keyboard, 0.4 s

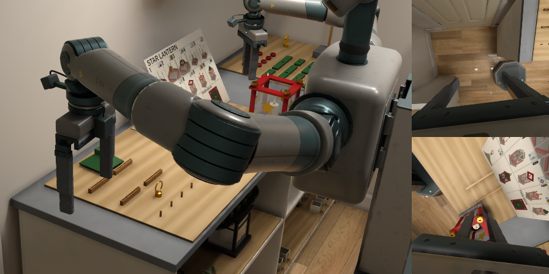R 213 838 2079, 3 100 2, -39 0 92, 37. L -170 676 1047, 0 100 0, 38 0 92, 128. Base. Camera 1068, 4 47 88, 100 -8 0

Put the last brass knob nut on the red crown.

R> a83 f25 s66 i1 q28 l1
